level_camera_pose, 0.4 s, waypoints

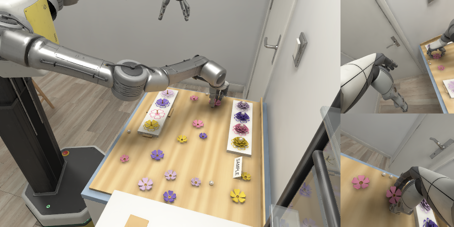R 220 667 904, 0 100 1, 55 -1 83, 53, tips 13 15 134, 26 84 136, 7 84 135, -10 43 69. L 19 367 1148, 0 100 0, -100 0 -9, 104, tips 9 10 133, 25 -112 135, 6 -113 135, -11 -113 131. Base. Camera 702, 1 64 77, 100 -1 0
R555667476500600501555499583053t500500500i500500500m500500500r500500500 L505592537500600500400500491104t500500500i500500500m500500500r500500500 B500500500

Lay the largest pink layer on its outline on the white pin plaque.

R543656472501600501566499575049t500503500i500498500m501498500r500500499
